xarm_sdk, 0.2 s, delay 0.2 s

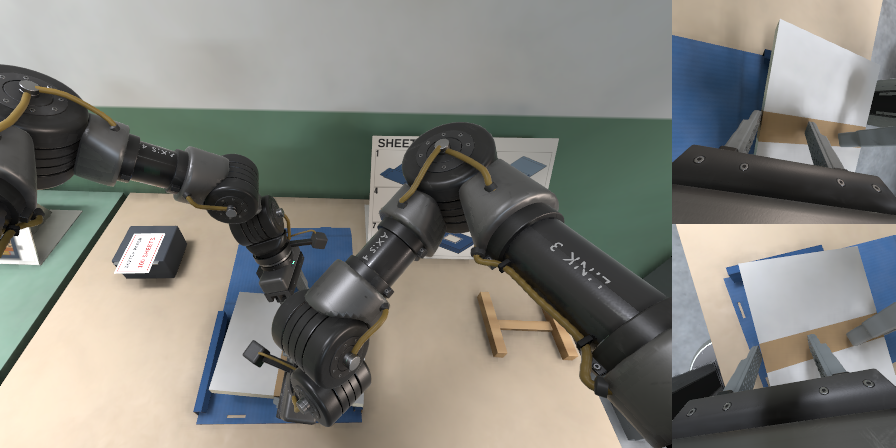R 313 87 913, 28 39 -88, 96 -14 25, 65. L 447 67 912, -27 -31 -91, -96 11 25, 62. Base. Head 0 48. Camera 130 0 1510, 67 0 -74, 0 -100 0
right.set_servo_cartesian([312.9, 86.5, 912.5, 164.0, -24.3, 88.6])
right.set_gripper_position(499)
left.set_servo_cartesian([447.1, 67.3, 912.3, 164.6, -19.4, -91.5])
left.set_gripper_position(480)
base.move(0.0, 0.0, 0.0)
head.move(-0.1, 48.1)

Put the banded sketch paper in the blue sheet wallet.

right.set_servo_cartesian([319.6, 85.7, 914.2, 162.4, -24.3, 88.9])
right.set_gripper_position(471)
left.set_servo_cartesian([440.1, 67.5, 912.8, 163.1, -19.4, -91.4])
left.set_gripper_position(453)
base.move(0.0, 0.0, 2.1)
